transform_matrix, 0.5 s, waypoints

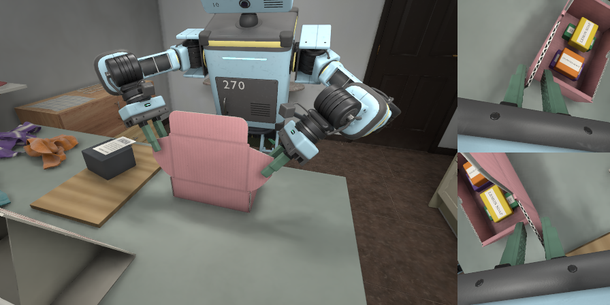R 589 -123 1016, 16 45 -88, 95 -31 1, 22. L 592 162 993, 22 -64 -74, -95 -30 -2, 22. Base. Camera 1070 211 1305, -83 -25 -49, -28 96 -1
right matrix: 0.264 0.952 0.157 0.589 0.841 -0.306 0.446 -0.123 0.472 0.014 -0.881 1.016; gripper: 0.022
left matrix: 0.210 -0.953 0.219 0.592 -0.708 -0.302 -0.638 0.162 0.674 -0.021 -0.738 0.993; gripper: 0.022
base: 0.000 0.000 0.000

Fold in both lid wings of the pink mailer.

right matrix: 0.536 0.769 0.350 0.573 0.680 -0.638 0.361 -0.116 0.501 0.044 -0.865 1.014; gripper: 0.015
left matrix: 0.427 -0.775 0.466 0.574 -0.575 -0.630 -0.522 0.154 0.698 -0.045 -0.714 0.992; gripper: 0.016
